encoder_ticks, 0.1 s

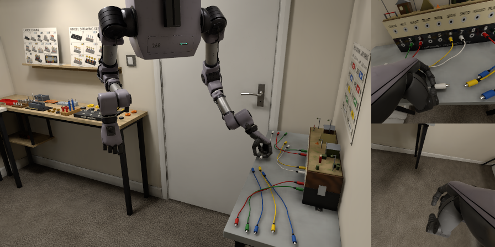R joints -52 2 136 0 -76 0, 89 -282 137, -49 -4 -87, 87 1 -49, 10, tips 15 29 108, 22 64 109, 5 44 74, -11 40 66, -27 38 60. L joints -36 14 90 -29 -26 104, 246 390 12, 30 -28 -91, -49 -87 10, 0, tips 15 -35 108, 21 -54 109, 5 -44 71, -11 -40 63, -27 -38 57. Torso joints 792. Base. Camera 1173 -399 646, -86 36 -35, 39 92 -3
1456,2070,3596,2044,1181,2049,10,15,29,108,22,64,109,5,44,74,-11,40,66,-27,38,60,1637,2208,3072,1720,1749,3233,0,15,-35,108,21,-54,109,5,-44,71,-11,-40,63,-27,-38,57,792,0,0,2048

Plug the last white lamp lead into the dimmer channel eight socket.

1457,2070,3596,2044,1181,2048,10,15,29,108,22,64,109,5,44,74,-11,40,67,-27,38,60,1644,2189,3176,1773,1587,3229,0,17,-42,105,21,-48,106,5,-44,69,-11,-40,60,-27,-38,55,792,0,0,2048
